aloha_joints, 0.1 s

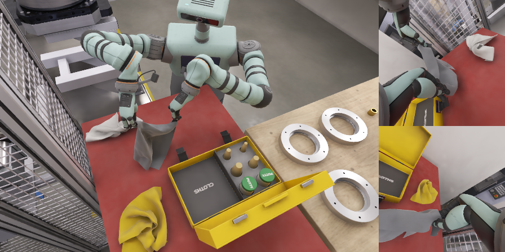R joints 131 71 -84 87 -121 97 -158, 621 -217 212, 0 1 -100, 100 -9 0, 0, tips 13 31 105, 18 40 105, 4 40 106. L joints 105 27 -42 92 104 -114 75, 526 -83 147, 1 0 -100, -74 67 -1, 0, tips 10 -48 102, 18 -40 105, 4 -33 102. Torso joints 134. Base. Camera 1039 -32 792, -59 0 -81, -5 100 3
[1.837, 0.469, -0.728, 1.600, 1.820, -1.998, 1.317, 0.00, 0.010, -0.048, 0.102, 0.018, -0.040, 0.105, 0.004, -0.033, 0.102, 2.283, 1.231, -1.468, 1.526, -2.110, 1.697, -2.763, 0.00, 0.013, 0.031, 0.105, 0.018, 0.040, 0.105, 0.004, 0.040, 0.106, 0.134, 0.000, 0.000, 0.000]

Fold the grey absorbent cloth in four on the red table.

[1.876, 0.528, -0.718, 1.643, 1.923, -2.032, 1.349, 0.00, 0.016, -0.066, 0.091, 0.015, -0.023, 0.096, 0.004, -0.030, 0.100, 2.325, 1.239, -1.471, 1.564, -2.113, 1.750, -2.747, 0.00, 0.017, 0.062, 0.090, 0.015, 0.023, 0.096, 0.004, 0.030, 0.100, 0.134, 0.000, 0.000, 0.000]
